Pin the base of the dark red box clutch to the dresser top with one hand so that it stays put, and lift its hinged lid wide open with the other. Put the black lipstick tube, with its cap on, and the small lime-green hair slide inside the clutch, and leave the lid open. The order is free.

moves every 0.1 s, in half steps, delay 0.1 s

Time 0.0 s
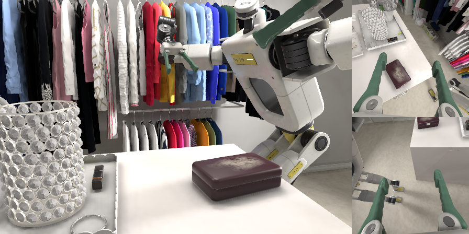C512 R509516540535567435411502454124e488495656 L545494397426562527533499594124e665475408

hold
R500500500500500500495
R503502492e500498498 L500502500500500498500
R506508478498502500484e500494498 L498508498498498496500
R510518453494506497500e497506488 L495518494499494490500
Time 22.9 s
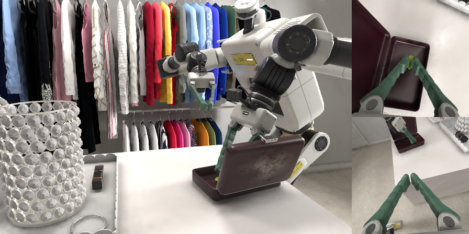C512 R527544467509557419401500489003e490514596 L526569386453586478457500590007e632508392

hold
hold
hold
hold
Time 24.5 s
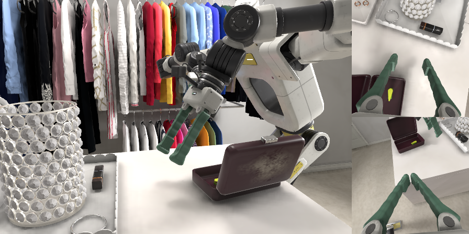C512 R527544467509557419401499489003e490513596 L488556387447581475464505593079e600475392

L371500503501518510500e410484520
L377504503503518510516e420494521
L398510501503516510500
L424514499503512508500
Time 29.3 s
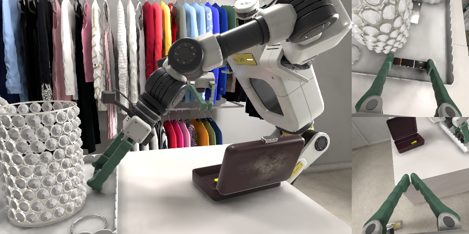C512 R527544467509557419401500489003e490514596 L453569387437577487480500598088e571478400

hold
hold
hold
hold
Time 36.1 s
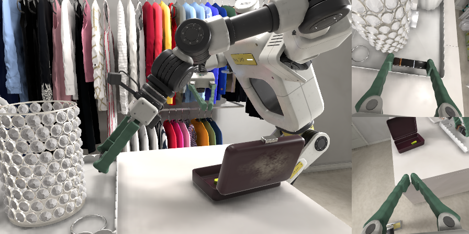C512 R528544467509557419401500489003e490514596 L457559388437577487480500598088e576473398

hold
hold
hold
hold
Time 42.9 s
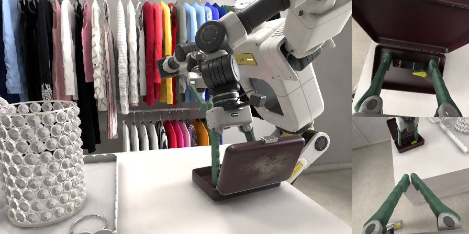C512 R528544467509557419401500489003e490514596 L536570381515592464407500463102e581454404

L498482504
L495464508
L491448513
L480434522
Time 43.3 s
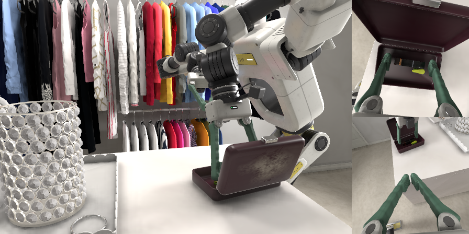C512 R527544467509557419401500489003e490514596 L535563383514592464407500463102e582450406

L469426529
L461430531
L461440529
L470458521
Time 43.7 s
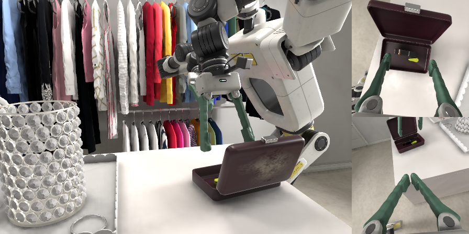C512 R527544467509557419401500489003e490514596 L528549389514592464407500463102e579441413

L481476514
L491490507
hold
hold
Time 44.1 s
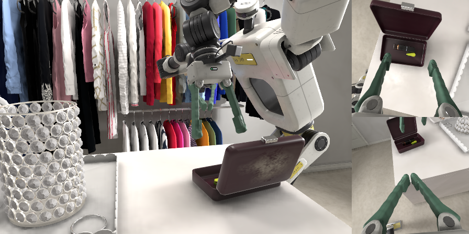C512 R527544467509557419401500489003e490514596 L525545391515592464407500463102e577439415

hold
R500500500500500500540
R500500500500500500540
R500500500500500500540
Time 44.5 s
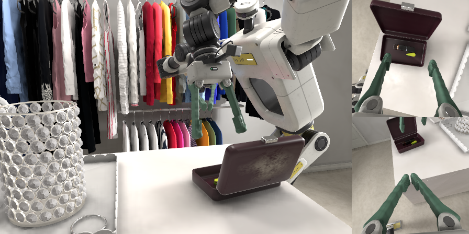C512 R527544467509557419401500489005e490514596 L525545391515592464407500463102e577440415

R500500500500500500540
R500500500500500500540
R500500500500500500540
hold
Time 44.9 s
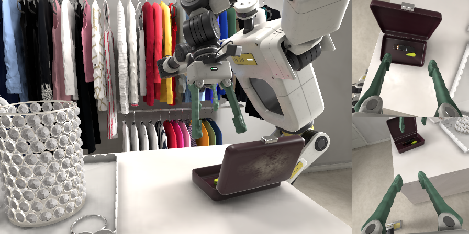C512 R527544467509557419401500489058e490514596 L525545391515592464407500463102e577440415

hold
hold
hold
hold
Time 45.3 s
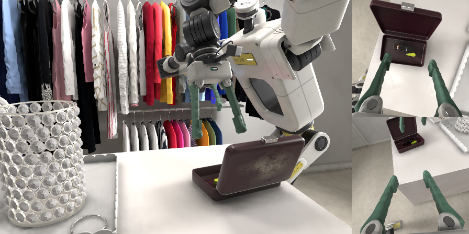C512 R527544467509557419401500489069e490514596 L525545391515592464407500463102e577440415

hold
hold
hold
hold
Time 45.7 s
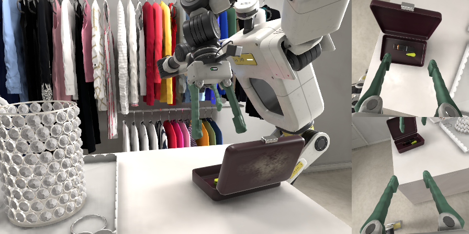C512 R527544467509557419401500489069e490514596 L525545391515592464407500463102e577440415

hold
hold
hold
hold
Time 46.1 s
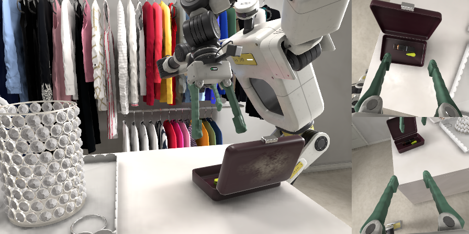C512 R527544467509557419401500489069e490514596 L525545391515592464407500463102e577440415

hold
hold
hold
hold
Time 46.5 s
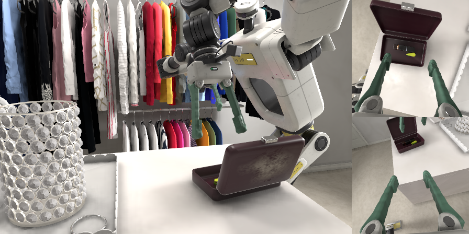C512 R527544467509557419401500489069e490514596 L525545391515592464407500463102e577440415

hold
hold
hold
hold
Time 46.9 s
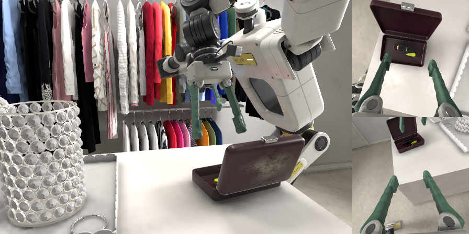C512 R527544467509557419401500489069e490514596 L525545391515592464407500463102e577440415

done
